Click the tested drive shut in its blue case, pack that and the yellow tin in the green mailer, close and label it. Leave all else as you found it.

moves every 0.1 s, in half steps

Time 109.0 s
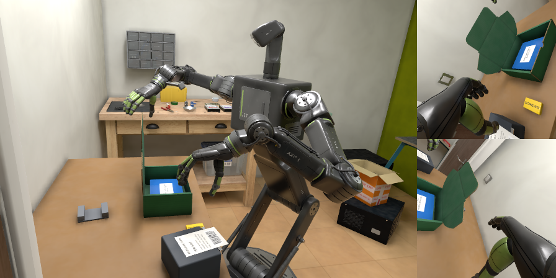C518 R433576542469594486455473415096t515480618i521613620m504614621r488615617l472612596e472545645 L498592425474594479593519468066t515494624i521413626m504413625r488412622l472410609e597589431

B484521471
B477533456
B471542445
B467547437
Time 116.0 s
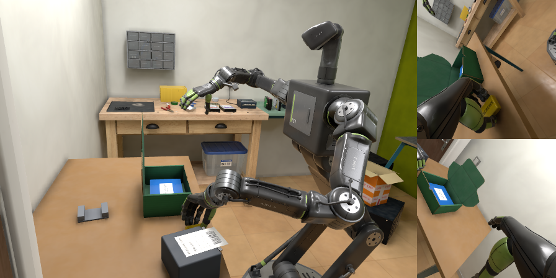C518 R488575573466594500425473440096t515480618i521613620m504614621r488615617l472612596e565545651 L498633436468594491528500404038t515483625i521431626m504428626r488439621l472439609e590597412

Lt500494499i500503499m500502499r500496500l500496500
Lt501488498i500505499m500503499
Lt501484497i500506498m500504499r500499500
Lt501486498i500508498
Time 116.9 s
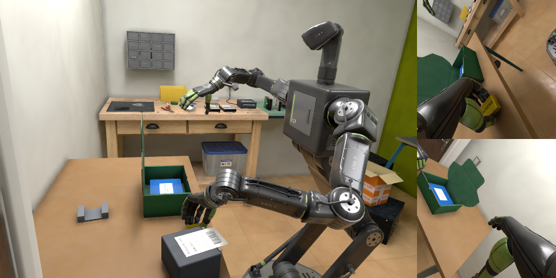C518 R488575573466594500425473440096t515480618i521613620m504614621r488615617l472612596e565545651 L498632436469595491528500404034t515479624i521430626m504431625r488438621l472435609e590597412

L500462500t502490498m500502500
L502456500t501492499i500508499m500501500
L502458500
L502466500t501491499
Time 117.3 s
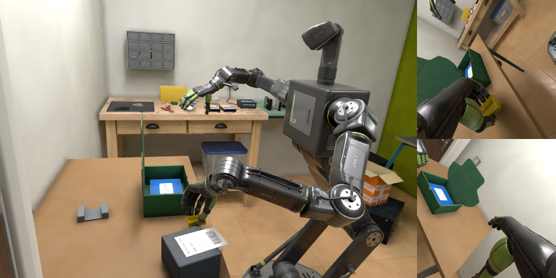C518 R488575573466594500425473440096t515480618i521613620m504614621r488615617l472612596e565545651 L498623436468594491528500404034t515480624i521431626m504431625r488438621l472435609e589594411

L502480500
hold
hold
hold
L499476506
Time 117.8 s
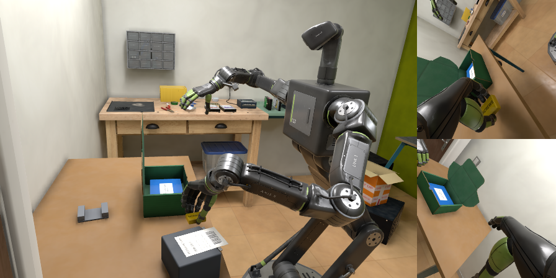C518 R488575573466594500425473440096t515480618i521613620m504614621r488615617l472612596e565545651 L498622436469595491528500404034t515480624i521431626m504431625r488438621l472435609e588593410

L492452517500498498500
L482434535500494498500
L472428551500490498500
L462432567500488498500
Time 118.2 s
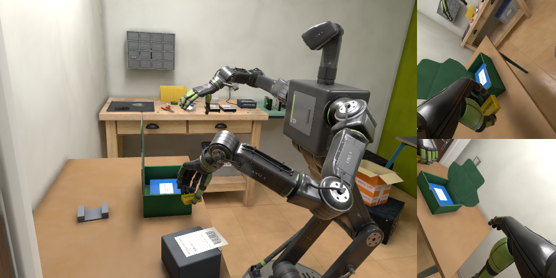C518 R488575573466594500425473440096t515480618i521613620m504614621r488615617l472612596e565545651 L493608445470595490533500406034t515480624i521431626m504431625r488438621l472435609e581590412

L457446582500488498500
L454466592500486500500t502491499i499508498
L455482597500484500500
L458492595500484502500
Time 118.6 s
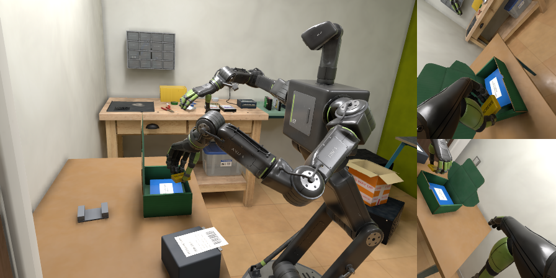C518 R488576573466594500425473440096t515480618i521613620m504614621r488615617l472612596e565545651 L482602465473595487543500410034t515480625i521431626m504431625r488438621l472435609e567587422

L461496592500484502500t502489498m500502500
L468502579500486502500t502487498i500509498
L475504566499490504500m500502499
L481508547499492504500t502489498m500501499
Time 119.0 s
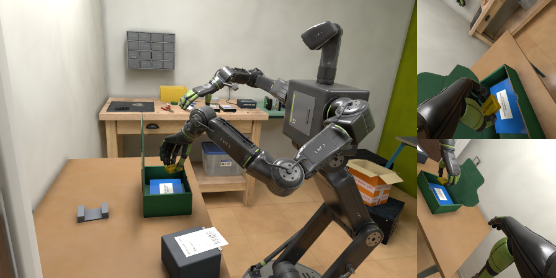C518 R488576573466594500425473440096t515480618i521613620m504614621r488615617l472612596e565545651 L475603481473595483551500414033t516480625i521431626m504431625r488438621l472435609e558587433

L489510532500494502500t502491498i499508498
L496506518
hold
Lt501491499
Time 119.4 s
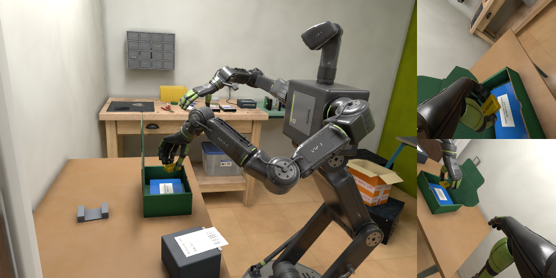C518 R488575573466594500425473440096t515480618i521613620m504614621r488615617l472612596e565545651 L474604484473595483553500415034t516480624i521431626m504431625r488438621l472435609e556588436

L503498497
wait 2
L502498498
hold
L498510498
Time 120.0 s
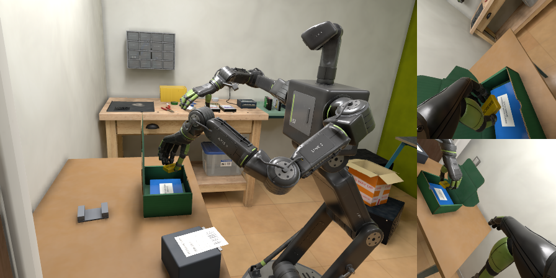C518 R488576573466594500425473440096t515480618i521613620m504614621r488615617l472612596e565545651 L474604484473595483553500415034t516480625i521431626m504431624r488438621l472435609e556588436

L489528495t500490498
L483544494
L481552494
L487554493
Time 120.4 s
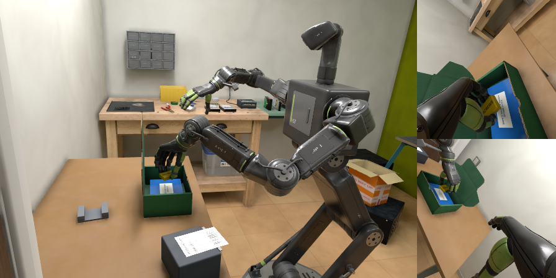C518 R488576573466594500425473440096t515480618i521613620m504614621r488615617l472612596e565545651 L470613483473595483553500415034t515480624i521431626m504431625r488438621l472435609e557590438

L493548496
L498538498
L502530498500500502500
L502518498t500495499i500504499
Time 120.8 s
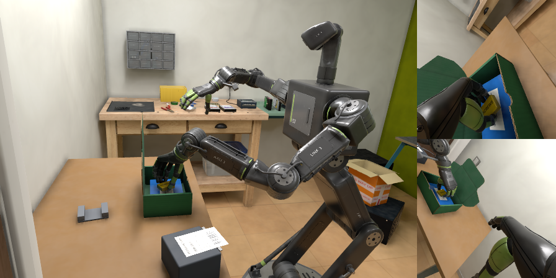C518 R488576573466594500425473440096t515480618i521613620m504614621r488615617l472612596e565545651 L469623483473595483553500415034t515480624i521431626m504431625r488438621l472435609e559594439

Lt501500500i500501500m500501500
L502502498t500502500i500497500m500498500r500498500l500498500
Lt500504500i500495500m500495500r500495500l500495500
Lt500509500i500486500m500489501r500486500l499484500
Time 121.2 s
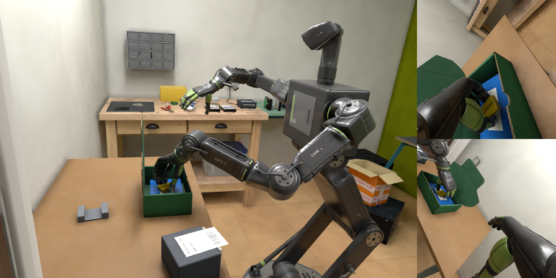C518 R489575573466594500425472440096t515480618i521613620m504614621r488615617l472612596e565545651 L469623483472594483553500415038t515483624i520430625m504429625r487436621l472433609e559594439

Li500484500m500490501r500487500l500484500
Lt500503500i501484500r500487500l501487500
Li501489499m500497500
Lt500498500
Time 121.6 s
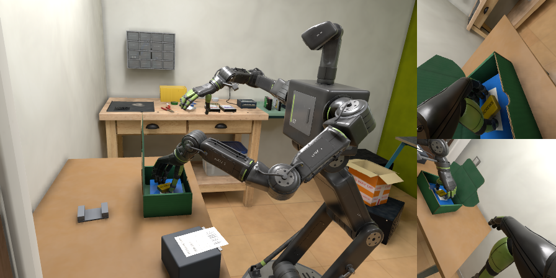C518 R488576573466594500425473440096t515480618i521613620m504614621r488615617l472612596e565545651 L468623483472594483553500415057t515489624i521415625m504419625r487420621l472416610e559594439

Lr500498500
Li501499500
Li501500500
Li501502501
Li501503501
Li501503501
Rt505503502i500502499m500501500 Li501504500
Rt535526504i501509495m500506499r499502499 Li501504500
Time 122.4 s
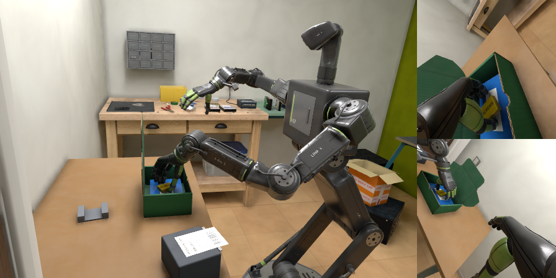C518 R488576573466594500425473440096t516480619i521614620m504614621r488615617l472612596e565545651 L468623483472594483553500415056t515488625i521415625m504419625r487418621l473416610e559594439

Rt558558493i503516491m500519496r498510496l498502499 Li501505500
Rt554586472i505524482m500527490r497517491l494504496 Li501505500
Rt516594455m500529484r496523485l491506494
Rt486570462m500520486r496519485l491508491 Li500505500
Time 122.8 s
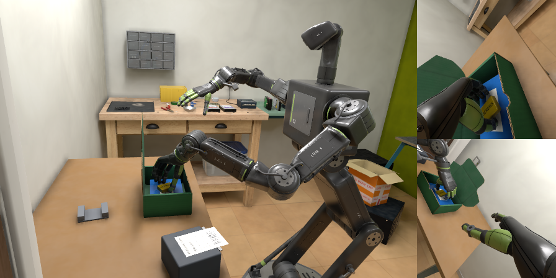C518 R488575573466594500425473440059t583565595i525638603m504642611r485633608l466616593e565545651 L468623483472594483553501415055t515488625i522417625m504419625r487418621l473416610e559594439

Rt476538480i501506493m500511491r498512489
Rt483513495r499505495l497504495
Rt491505499 Li500504500
R497488493498502498500 L505488495
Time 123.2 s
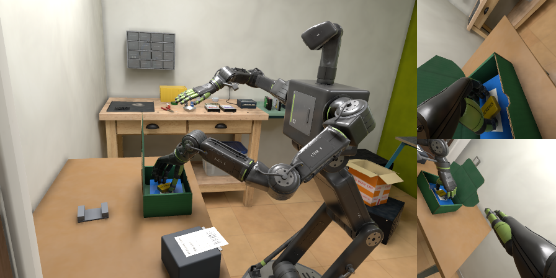C518 R488575573466594500425472440030t558603575i526643597m504653602r482645597l460623586e565545651 L469623483472594483553501415054t515488625i521419625m504419625r487418621l473416610e559594439

R489474483494504492500 L509468496
R478462470489506485500 L513438499i500499500
R468460462484508478500 L518416502500498500500i500497500
R464464459481510475500t501500500 L518402500504492501500t500490500i500505500m500505500r500510500l500510500
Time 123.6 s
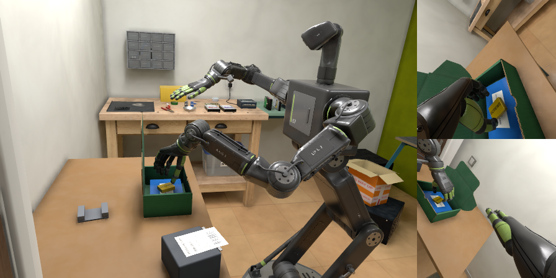C518 R484569568476597494419477446029t556604575i526643596m504653602r482645597l460623585e557539647 L471612483472594483554500416053t515488625i521420625m504419625r487418621l473416610e558591437

R466474459479510475500 L517402498507480504500i500505500
R469482464477510474500 L515406497511472507500t500495500i500505500m500505500r500505500l500508499
R473486467475510474500 L515412497513468507500t500497500i500504500m500505500r500503500l500502499
R476492470475510474500t498501500 L516420493513466507500t500501500i500501500m500502500
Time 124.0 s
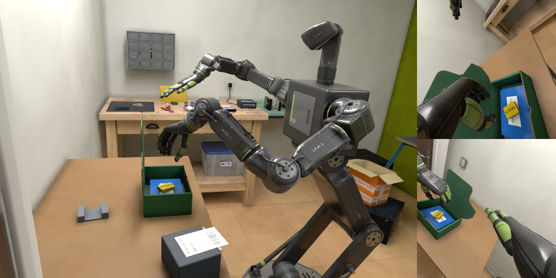C518 R477565559495597478412486455030t557603575i526643596m504653602r482645597l460623585e548534640 L474592483471595485568509427039t515480625i521426625m504425625r487426622l473426609e556586435

R478494472477510476500 L516428493513466507500t500496499i500502500
R479498475477510476500e476494478 L514432491513466507500t500500499m500501500
R481502477475508474500t501500500 L512434491515466506500t500496499i500503499
R482504480475508474500 L509434490515466507500t500492499i500505499m500503499
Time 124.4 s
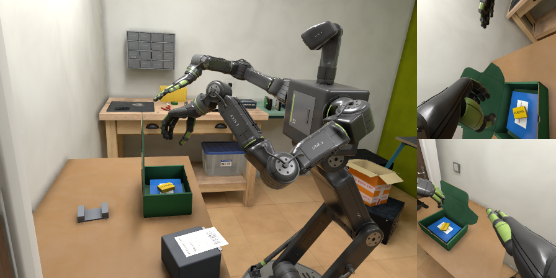C518 R473565553512591460407496463029t556604575i526643596m504653602r482645597l460623585e543534635 L477577482470595487584519449035t515478624i521429625m504427625r487428622l473426609e554583435

R484506480475508476500 L505438489513466507500t501489498i500505499m500503499
R486508480475510476500t499500500 L499438485513466507500t500503501i500498501m500499500
R486508480475510476500t498501500 L494440482515466507500i500497501m500500501
R486508480475508476500 L486444478515466507500
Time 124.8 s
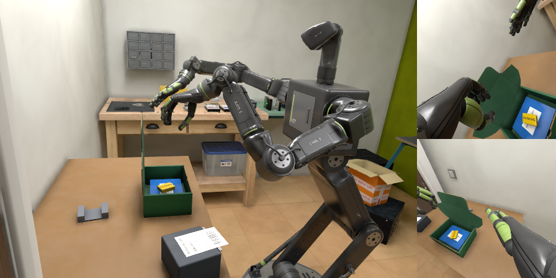C518 R469567548525578443405507469030t557603574i526643596m504653602r482645597l460623585e539537632 L476564479468594489592528474031t515475624i521430625m504428625r487428622l473426609e551578437

R486510480475506476500t500501500 L477446474513466507500m500501500
R486510480475506476500t500500499 L465448472513468507500
R488512481475508476500t501500500 L459454472513468507500
R488512481473508475500t499500500 L455460471513470507500e485462513
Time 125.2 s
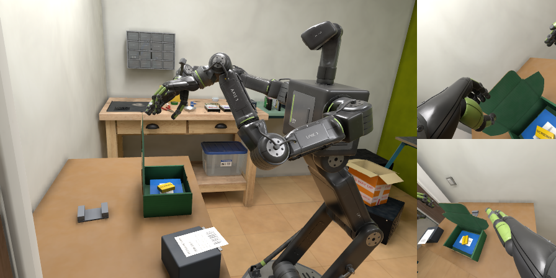C518 R466569544535560428406520471030t557603574i526643596m504653602r482645597l460623585e535542629 L468554473466594491594534501034t515478624i521429625m504429625r487428622l473426609e547571441

R488512481473506475500 L456468476511476507500e489458504
R486512478475506476500t499500500 L462478477509482506500e491464502
R487512477475506476500t498501500 L470488481507484504500e495478505
R488512479478504479500 L480496487505490503500
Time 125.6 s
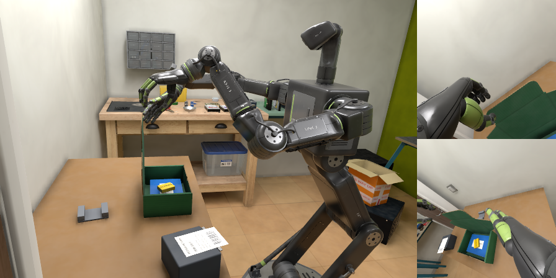C518 R463571539541538417410531470029t556604574i526643596m504653602r482645597l460623585e532549625 L459549469464593492591537518034t515478624i521429625m504429625r487428622l473426609e545563442

R492512480481502483500t498501500e484540478 L493498494e499500504
R493508484485502486500t501499500e488538481
R495506487488502489500t501500500e491528484
R498502491491502494500e494522488
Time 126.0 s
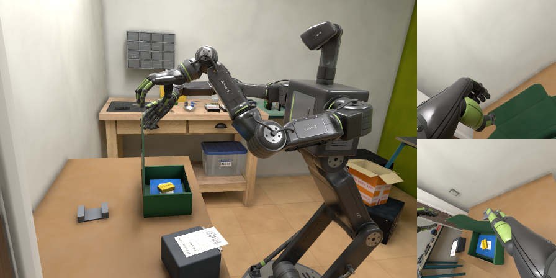C518 R460573536543522412413537467029t556604574i526643596m504653602r482645597l460623585e529556622 L458549468463593493591537519034t515478624i521429625m504429625r487428622l473426609e545563442

R501500496
L502498498
hold
hold
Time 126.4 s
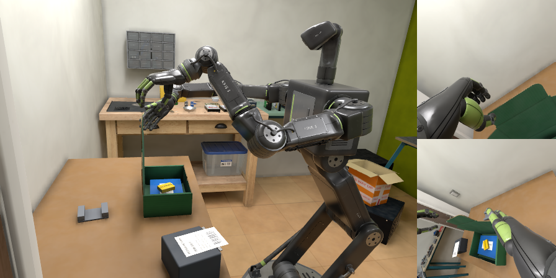C518 R460573535543520412413537467029t556604574i526643596m504653602r482645597l460623585e529557622 L458549468463593493591537519034t515478624i521429625m504429625r487428622l473426609e545563443

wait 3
R505496497
L505496497
hold
R503498497
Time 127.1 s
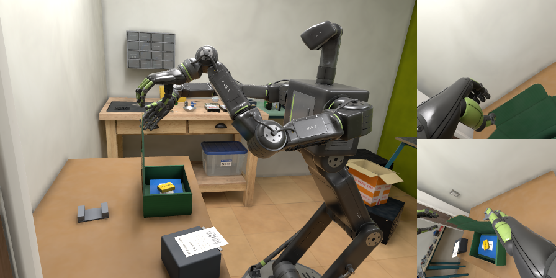C518 R460573535543521412413537467029t556604574i526643596m504653602r482645597l460623585e529557622 L458549468463593493591537519034t515478624i521429625m504429625r487428622l473426609e545563442

hold
L500502498
L489518495
L477536493
L473548492500502500500
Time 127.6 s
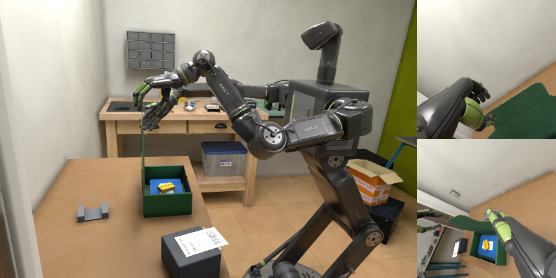C518 R460573535543521412413537467029t556604574i526643596m504653602r482645597l460623585e529557621 L455553468463593493591537519034t515478624i521429625m504429625r487428622l473426609e545565443

L477552495t500494500i500505500m500505500r500505500l500505500
L489550495
R504496499 L498544498i500505500m500505500r500505500l500505500
L504524499t500495500i500505500m500505500r500505500l500505500
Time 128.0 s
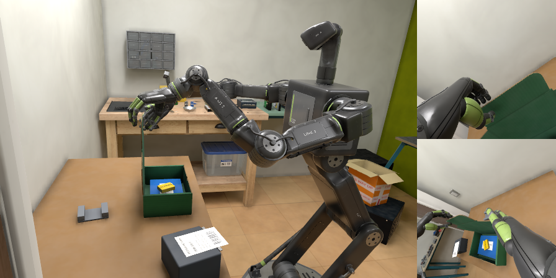C518 R460573535543521412413538467029t556604574i526643596m504653602r482645597l460623585e529557622 L451564467464593493591537518024t515473624i521434625m504433625r487433622l473431609e546571443

L504506499t500496500i500505500m500505500r500505500l500505500
Lt500496500i500506500m500505500r500505500l500504500
Lt500495500i500506500m500505500r500505500l500504500
Lt500495500i500506500m500505500r500505500l500504500
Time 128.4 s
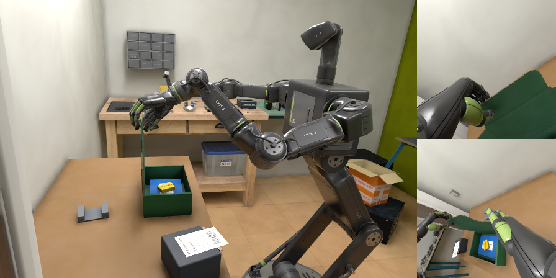C518 R460573535542521412413537467029t556604574i526643596m504653602r482645597l460623585e529557622 L451565467463593493591537518012t515468625i521441626m504440625r487439622l472436609e547572443

Lt500495500i500506500m500505500r500505500l500504500
Lt500495500i500506500m500505500r500505500l500504500
Lt499495500i500505500m500505500r500505500l500504500
Lm500505500r500505500l500504500
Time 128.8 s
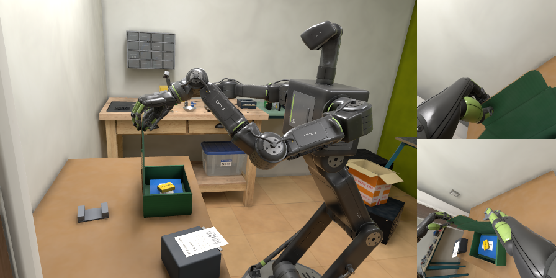C518 R460573535543521412413537467029t556604574i526643596m504653602r482645597l460623585e529557622 L451565467463593493591537518002t515463625i522446626m504446625r487445622l472441609e547572443

Lt500496498i499504498m500500499r500506500l500509500
L505500497t501490496i499506497m500500499r500501499
L515500499499500506500t502486495i499507497m500501499r501502499l501502500
L526502502498500510500i500504498m500501499r501502499l502502499
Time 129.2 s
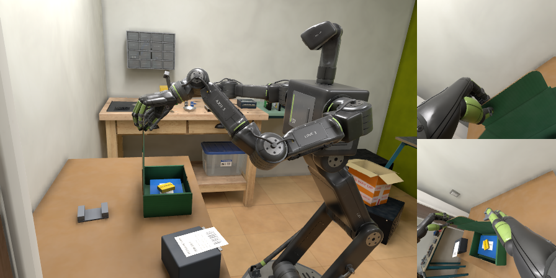C518 R460573535543521412413537467029t556604574i526643596m504653602r482645597l460623585e529557622 L452565467462592492591539518001t515464625i521449625m504447625r487448622l471446610e547573442

L534502504499500512500t501486495r500501499
L536504504499500514500r500502499l501502499
L536506504498498518500t501488496
L536510504497498524500
